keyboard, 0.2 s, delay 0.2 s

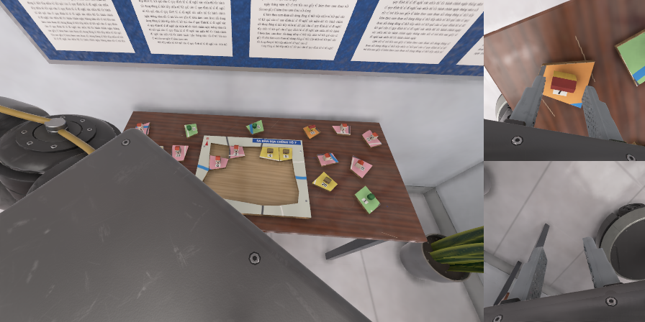R 606 588 -122, 0 100 1, -69 0 -73, 44. L -486 654 315, 0 100 0, 59 0 81, 44. Base. Head 40 57. Camera 1470, 0 84 54, 100 0 0

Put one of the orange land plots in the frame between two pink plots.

L> d1 f4
